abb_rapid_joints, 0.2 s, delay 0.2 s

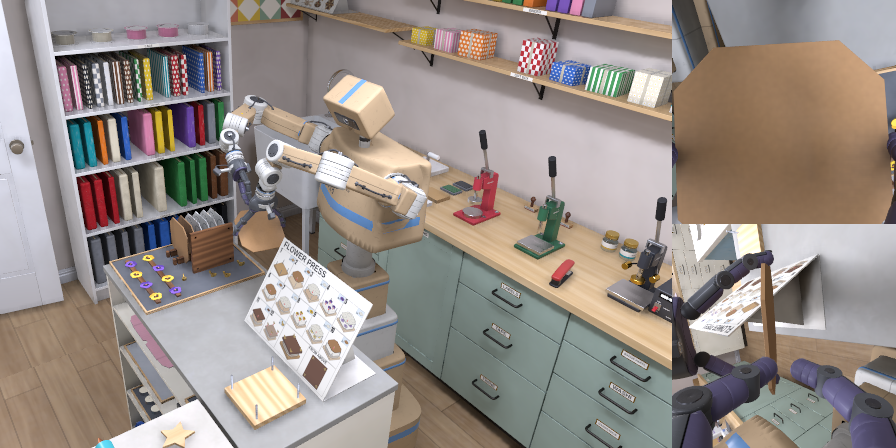R joints 115 49 -105 108 -34 35 -92, 397 -102 1163, 1 79 -61, -8 -61 -79, 9, tips 0 -13 146, 0 13 146. L joints 120 4 -103 85 -63 30 -3, 402 3 1106, 2 -27 -96, 100 -2 3, 126, tips 0 80 143, 0 -83 141. Torso joints 549. Base. Camera 1018 1547 2031, -44 -76 -48, -88 48 5
T_ROB_R: MoveAbsJ [115.0,48.8,-104.6,108.3,-33.8,34.6,-92.2], vmax, fine, tool0;
T_ROB_R: g_MoveTo 8.9;
T_ROB_R: Set_thumb [0.0,-13.0,145.5];
T_ROB_R: Set_index [0.0,12.5,146.2];
T_ROB_L: MoveAbsJ [120.2,3.7,-103.2,84.5,-63.4,30.4,-2.6], vmax, fine, tool0;
T_ROB_L: g_MoveTo 126.1;
T_ROB_L: Set_thumb [0.0,80.3,142.6];
T_ROB_L: Set_index [0.0,-83.1,141.0];
Set_torso [548.9];
Set_base [0.0,0.0,0.0];

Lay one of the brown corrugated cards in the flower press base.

T_ROB_R: MoveAbsJ [124.7,45.0,-113.4,100.9,-52.9,38.8,-77.8], vmax, fine, tool0;
T_ROB_R: g_MoveTo 9.4;
T_ROB_R: Set_thumb [0.0,-13.8,145.5];
T_ROB_R: Set_index [0.0,12.6,146.1];
T_ROB_L: MoveAbsJ [121.9,13.8,-107.5,92.5,-56.8,18.3,-18.5], vmax, fine, tool0;
T_ROB_L: Set_thumb [0.0,75.4,144.4];
T_ROB_L: Set_index [0.0,-77.0,144.0];
